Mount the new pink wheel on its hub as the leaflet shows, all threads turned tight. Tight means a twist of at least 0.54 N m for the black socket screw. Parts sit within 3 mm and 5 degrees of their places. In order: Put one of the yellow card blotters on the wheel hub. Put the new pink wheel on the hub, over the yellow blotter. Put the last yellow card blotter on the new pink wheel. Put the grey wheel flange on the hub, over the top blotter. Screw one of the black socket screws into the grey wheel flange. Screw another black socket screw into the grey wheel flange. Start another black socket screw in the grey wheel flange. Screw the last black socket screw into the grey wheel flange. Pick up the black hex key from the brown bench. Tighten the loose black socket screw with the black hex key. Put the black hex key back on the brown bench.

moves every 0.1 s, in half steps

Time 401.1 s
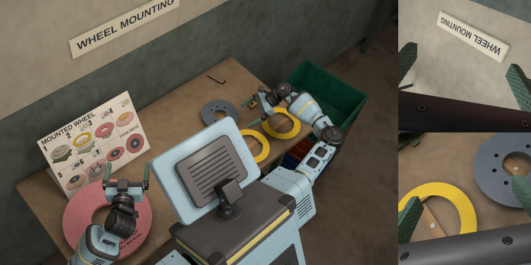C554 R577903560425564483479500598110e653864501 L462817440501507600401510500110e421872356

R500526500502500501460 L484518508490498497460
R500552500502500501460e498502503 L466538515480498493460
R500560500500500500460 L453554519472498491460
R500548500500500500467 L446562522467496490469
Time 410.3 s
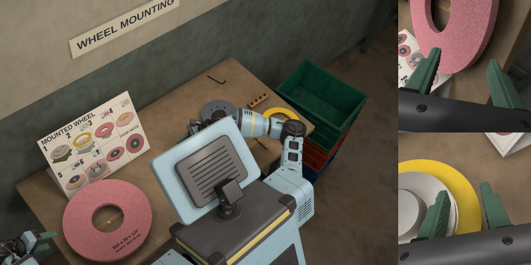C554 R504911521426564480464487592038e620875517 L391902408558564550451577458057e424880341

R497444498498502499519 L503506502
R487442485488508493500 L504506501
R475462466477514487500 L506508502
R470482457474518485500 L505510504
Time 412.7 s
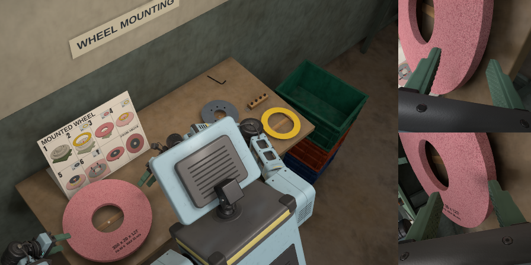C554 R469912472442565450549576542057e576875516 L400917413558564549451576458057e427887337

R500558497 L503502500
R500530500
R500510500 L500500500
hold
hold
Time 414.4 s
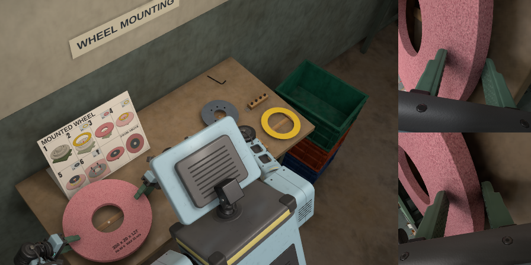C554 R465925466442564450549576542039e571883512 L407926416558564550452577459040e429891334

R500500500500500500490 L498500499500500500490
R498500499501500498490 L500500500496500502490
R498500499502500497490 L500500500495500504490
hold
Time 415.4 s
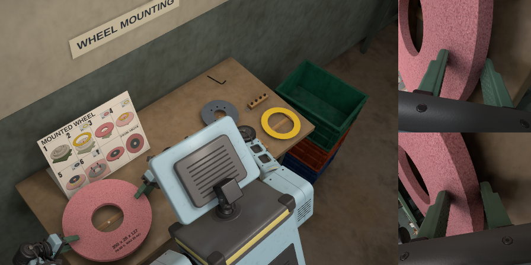C554 R464924466442564450550577540039e572883512 L407924416560563550453578458039e429891334

R495418496 L512420511
R519406512 L533412525
R543414530 L559418545
R563426546 L580432561
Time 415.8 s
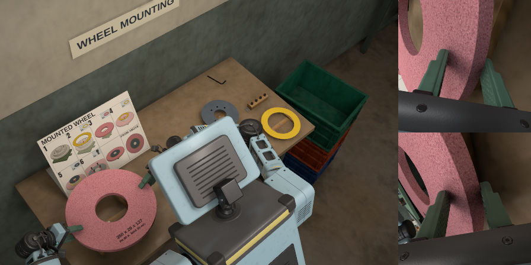C554 R471909472442564450550577541039e577876516 L414910422559563551453577457040e428887333

R574440554 L589444568
R578450557 L595454570
R578456559e583474513 L595460570
R578462559 L597464571
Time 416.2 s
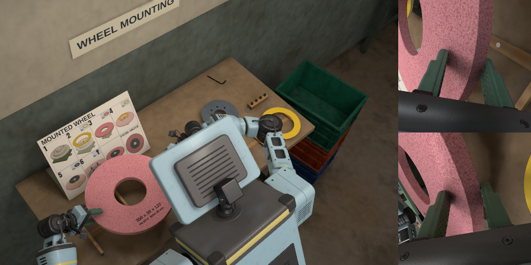C554 R489903486442564450549577541038e596872520 L431903436559563550453577457040e427889338

R580468561 L599472571
R582476560 L599476571
R582480560 L599482571
R581484562 L598484572
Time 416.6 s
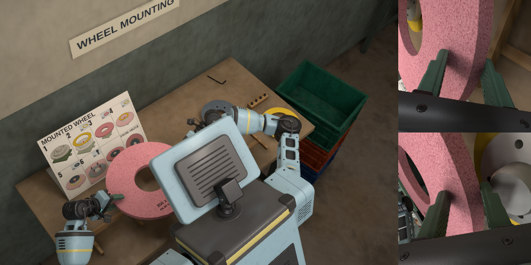C554 R506901499442564449549577540038e614871518 L448902449559564550453577457040e427893350

R581484562 L598484572
R581484562 L599484571
R582484560 L599484571
R581484562e551480483 L599484571
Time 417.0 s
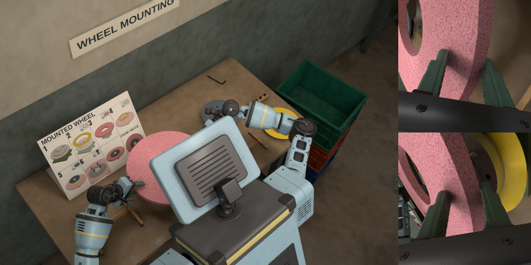C554 R527901515442563449549577540038e629870515 L469902466559564550453577457040e429897365

R580486561e541478486 L596486568
R572498555 L590498563
R562512544 L580512553
R535524524 L553524533
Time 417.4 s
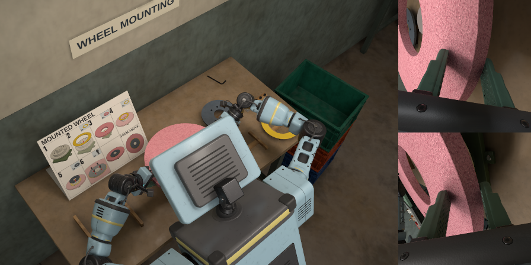C554 R543905528441563449549577540038e637868511 L485906478559563550453577458040e435900380

R508528503 L526528512
R493514490 L509514502500502503500
R490494490
hold
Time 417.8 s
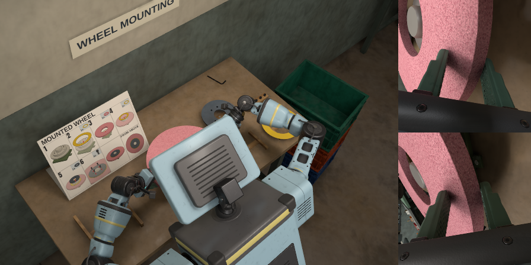C554 R543910528441563450549577540038e638870511 L485911479559563550453577458040e436902381

hold
L509486502
R492488491506498499500 L509490502502502504500
R492492491 L509494502
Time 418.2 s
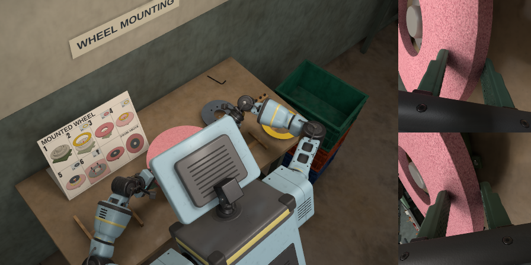C554 R543910528441564450549577541038e638870511 L485912479559563551453578458040e436903380

R492496491504498501500 L509494502502502504500
R492496491 L509494502
R493494492 L509494502
R493494492 L510494503
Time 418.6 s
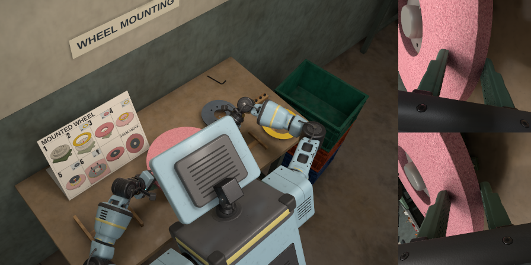C554 R543913528441564450549577541038e638870510 L485914479558563551452578459040e437904380

R493496492 L509494502
R492496491 L510494500
R492494491 L510494500
R493494492 L509494502
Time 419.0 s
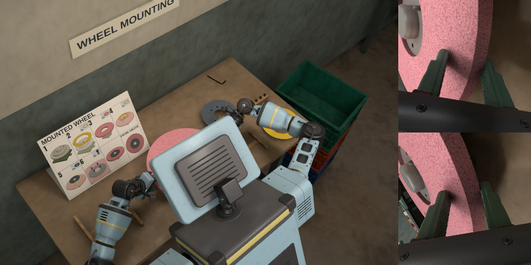C554 R543915528441564450549577541038e638871510 L485917479558563551452578459040e437905379

R493494492 L510494503
R493496492 L510494503
R493494492 L509494502
R492496491 L509494502
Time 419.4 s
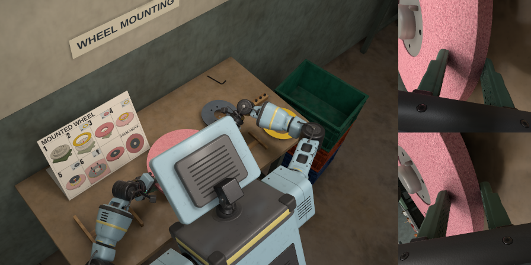C554 R543917528441563450548577541038e638872510 L485918479559563551452578459040e438906378

R492500491 L509498502
R492504491 L509502502
R500500500500500500500 L500500500500500500500
hold
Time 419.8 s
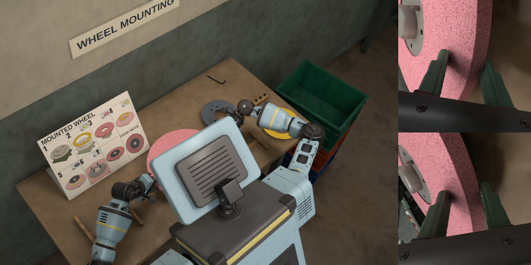C554 R543917528440561449547579540037e637872510 L485918479560560552454580461038e438906378

hold
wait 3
R500500497504500495521 L501500498496500505520
hold
hold
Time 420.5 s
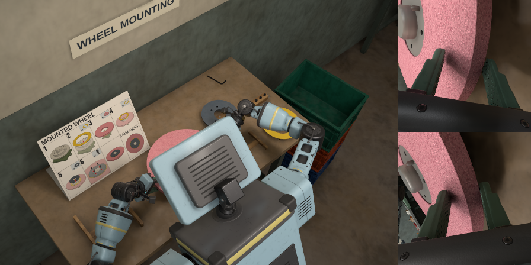C554 R543917528439561449547579540037e638872510 L485918479560561552454579460048e438906378

hold
hold
hold
hold
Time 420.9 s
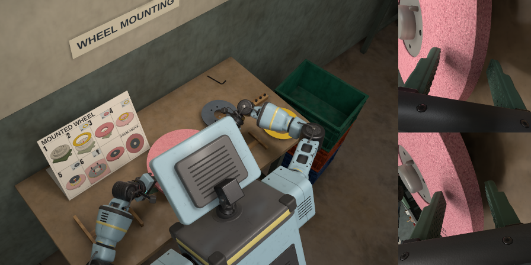C554 R543917528440562450548578540056e637872510 L486918478559562551453578459058e438906378

hold
R502498504 L497498500
R513486513 L489488492
R526470522 L476474479
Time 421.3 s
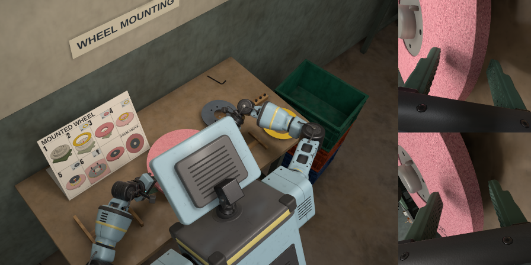C554 R544916529441563450549577541058e638872510 L485917478559563551452578459058e437905378

R539456532 L467462470
R546452535502498501497 L461458465500500500497
R556464522514494505500 L450456454499500502500
R564478501526490509500 L442456441
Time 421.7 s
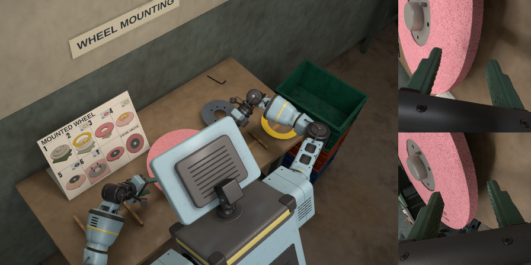C554 R554907535440564452546576545055e642868508 L476909470558563552452578459055e432901370

R563492483532488511500 L441458430498502503500
R558502474534488511500 L440466424495504504500
R555506471534488511500 L437470424495502504500
R555506471534486511500 L437472424495502504500
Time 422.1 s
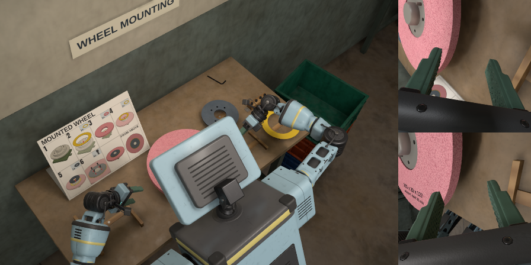C554 R567907530439570464536566567055e657861498 L463901454557566549450575458055e427894356

R552506472534486511500 L440470424496502505500
R552506472534486511500 L440470424496502505500
R555506471533486513500 L438470423495502504500
R555506471533486513500e546472430 L438470423495502504500
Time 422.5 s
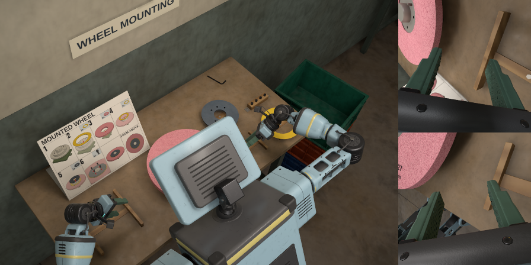C554 R579908524435572476523548585055e668852485 L449894437555569547447572456055e426886341

R555506471534486511500 L440472424496502505500
R552504472534486511500 L443474429496504505500
R553504470534488511500 L454478442495502504500
R552504472534488511500 L468484460
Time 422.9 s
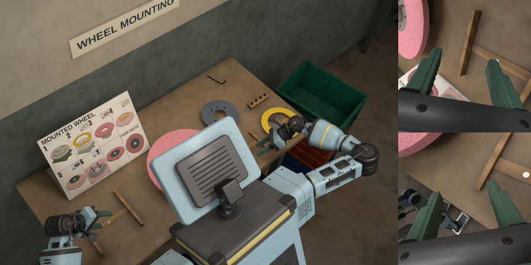C554 R590909518431571488511526596055e676848468 L438888422554572544444569455055e426878329

R553504473534486511500 L483492479
R551504473532486511500
R541504476526488509500
R531504483521492506500
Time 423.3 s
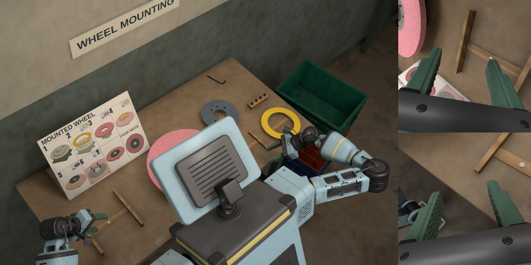C554 R601910512425567498501503600055e681848452 L435887419554572543444569455055e427877327

R514502491510496503500
R504500498
hold
R500500500500500500500
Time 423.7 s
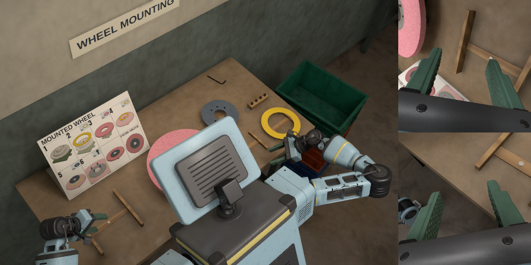C554 R602911511425566500499498600055e681849449 L435887419554572543444569454055e427877328

hold
hold
B500498501
B501495502
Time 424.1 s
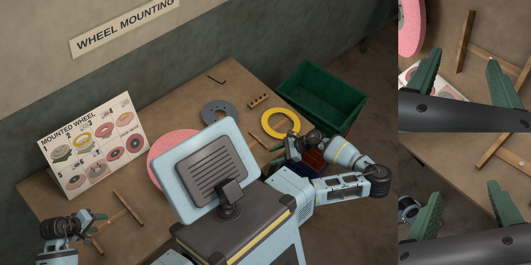C554 R602910511425566500499498600055e682849449 L436887419554572543444569454055e427877328

B503491503
B504487504
B504484506
B505480507
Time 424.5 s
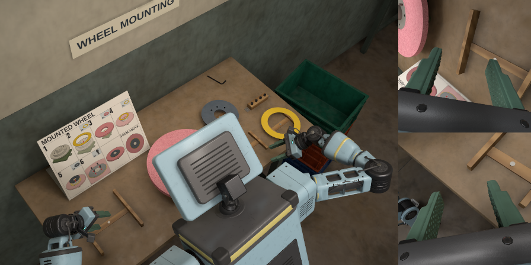C554 R604911516425566499497498600055e684849455 L438887422553572544444569454055e431877330

B506477508
B507474509
B508471510
B508469511
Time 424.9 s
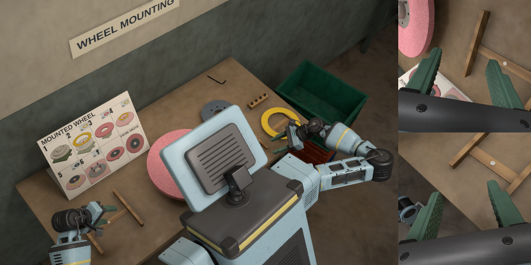C554 R607910526425566497495498600055e688849467 L444887428552572545446569452055e439877336

B509467512
L500498500 B509465513
B510463513
B510462513
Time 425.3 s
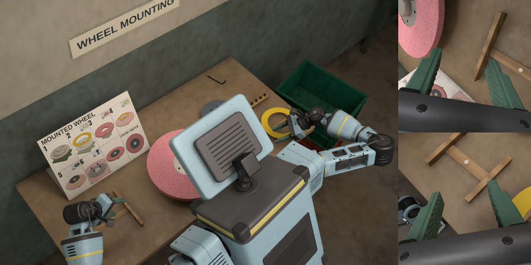C554 R610910541425566494491498600055e694849485 L451887436550572547447569450055e449877344

B510462513
B510462514
B511462514
B511462514
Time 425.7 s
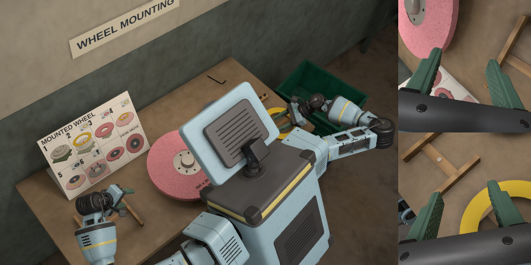C554 R613910557425566491487498599055e699849505 L458887446548572549449569448055e461877354

B510463513
B509464512
B509466512
B509468512
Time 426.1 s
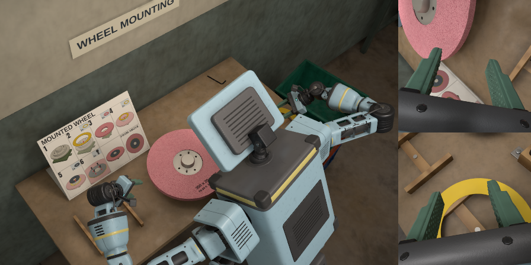C554 R616911572425566488483498599055e703849523 L465887456546572551451569446055e471877364

B508470511
B507472509
B506475508
B506479508
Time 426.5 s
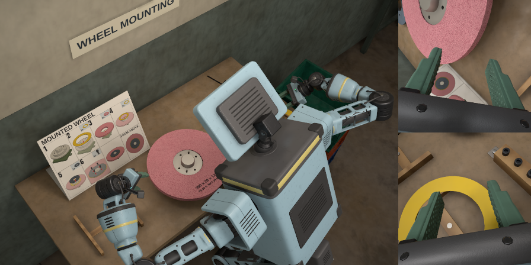C554 R617911584426566486480498598055e706849538 L470887463545573552453569445055e479877372

B505482507
B504486505
B503489504
B502493503
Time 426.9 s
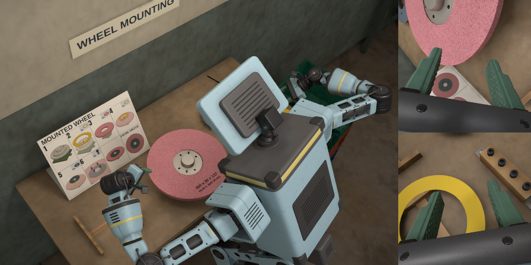C554 R618911591426566485478498598055e708849546 L473887467544573553454569444055e483877376

hold
hold
hold
hold
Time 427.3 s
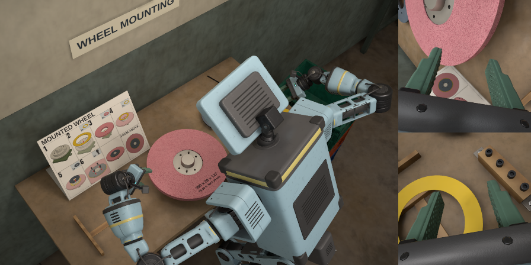C554 R617910591426566485478498598055e708849547 L473887467544572553454569444055e483877376

hold
hold
hold
R503522500500500500497
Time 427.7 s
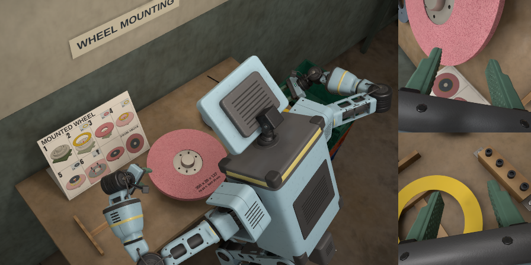C554 R617911591426566485478498598055e708849547 L473887468544572553454569444055e483877376

R504544502498500501500
R503556503497500503497
R504558502
R503550500497500500497
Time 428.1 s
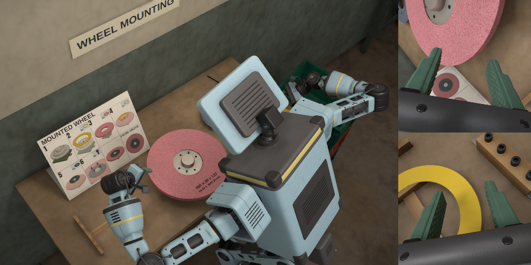C554 R618921592425564484478499598049e707852550 L473887468544572553454569444055e483877376

R503538500
R501532502
R501528502
R502516499
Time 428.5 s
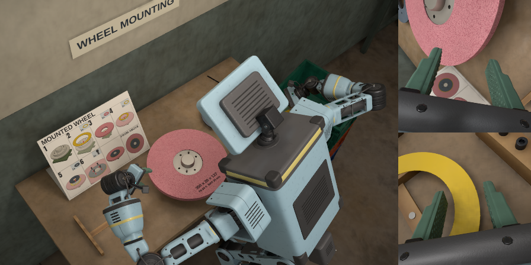C554 R618929592425564483478500598046e705855554 L473887468544572553454569444055e483877376

hold
R500500500
R500500500502500499497
hold
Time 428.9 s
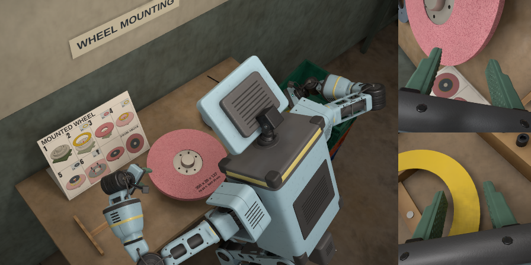C554 R618929592425565483478500598043e705855554 L473887468544572553454569444055e483877376

R500500500500500500497
hold
R500500500500500500497
hold
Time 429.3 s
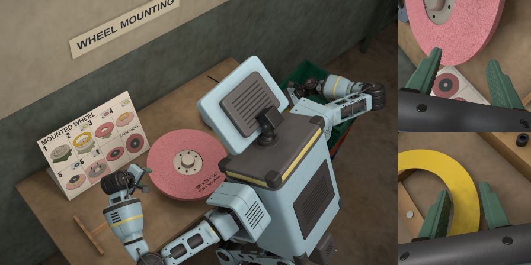C554 R618929592425565483478500598037e705855554 L473887468544572553454569444055e483877376

R500500500500500500497
hold
R500500500500500500497
hold
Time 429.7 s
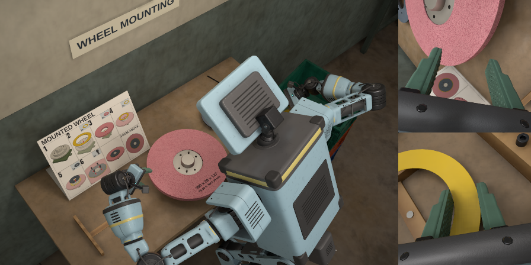C554 R618929592425565483478500598031e705855554 L473887468544572553454569444055e483877376

R500500500500500500497
hold
R500500500500500500497
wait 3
R499470498
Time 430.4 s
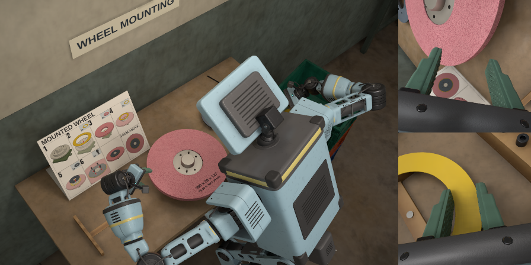C554 R618929592425565484478500598029e705855554 L473887468544572553454569444055e483877376

R490442498e509486479
R461436494
R427444492
R404458490498500501500
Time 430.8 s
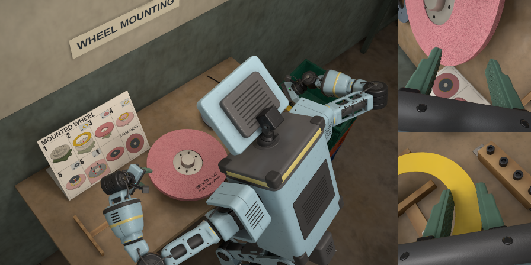C554 R610917591426565484478500598029e705851554 L473887467544572553454569444055e483877376

R395468488
R393474486
R393474486
R393474484
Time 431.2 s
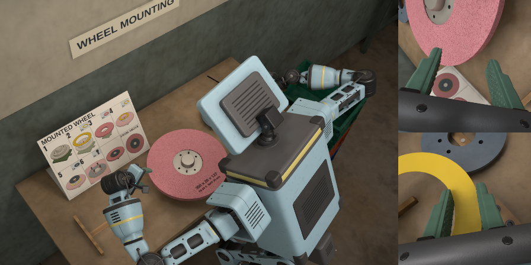C554 R588911588426565483478500598029e695850569 L473887468544573553454569444055e483877376

R395476482
R395478477500500503500
R396478471
R399480463500498500500
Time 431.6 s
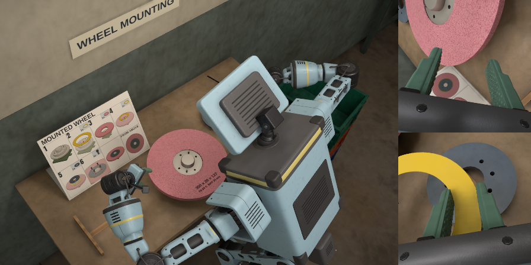C554 R565906583425564483478500597029e681856585 L473887468544573553454569444055e483877376

R401484456500498500500
R405486448500498500500e405544553
R408490439500498500500e399542545
R413492433501496502500e394540536
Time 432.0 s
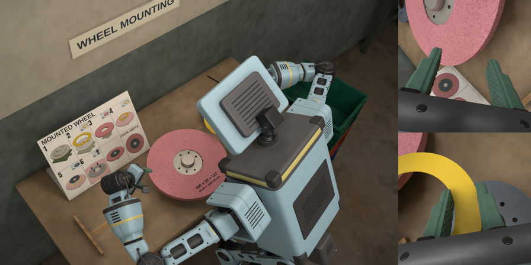C554 R544903572426565482476499597029e660867596 L473887468544573553454569444055e483877376

R419498427501496502500e392538528
R425498422501494502500e389534519
R430500415500494500500e387534510
R434504412500494500500e388534502
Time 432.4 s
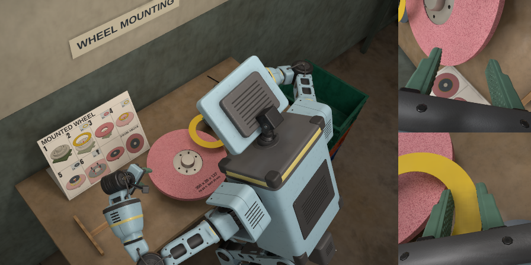C554 R527902555426564479472498596029e636875601 L473887468544573553454569444055e483877376

R436504410501494502500e387532492
R437504409501494502500e388530483
R439504410501494502500e388526475
R440506412503494500500e390522468
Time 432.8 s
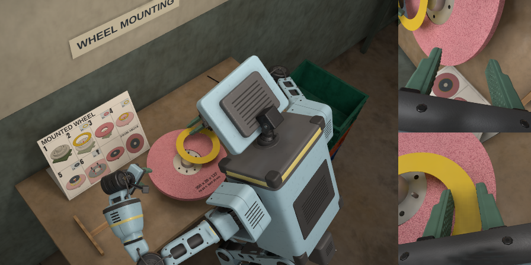C554 R513903536427564477467497594029e612881597 L473887468544573553454569444055e483877376

R442506418502494499500e401518464
R456510437500494500500e430516468
R474516461e462514477
R490512482
